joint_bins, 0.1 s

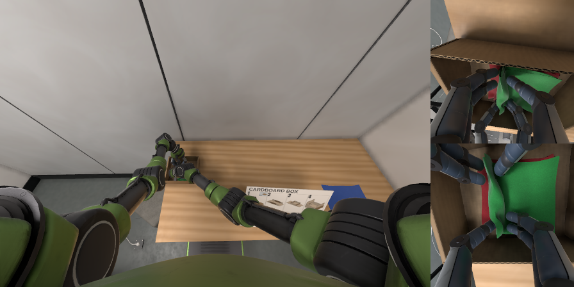R joints -48 26 45 37 -34 110, 473 242 36, 22 7 -97, 0 -100 -7, 14, tips 0 -16 146, 12 15 147, -12 15 147. L joints 9 32 37 33 -88 79, 559 254 37, -23 7 -97, 0 -100 -7, 14, tips 0 16 145, 12 -15 147, -12 -15 146. Torso joints 757. Base. Camera 106 2 971, 56 0 -83, -1 -100 0

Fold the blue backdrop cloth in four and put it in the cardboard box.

128 128 127 142 131 117 28 128 128 128 128 128 128 128 128 128 126 126 133 121 129 133 29 128 128 128 128 128 128 128 128 128 128 128 128 128
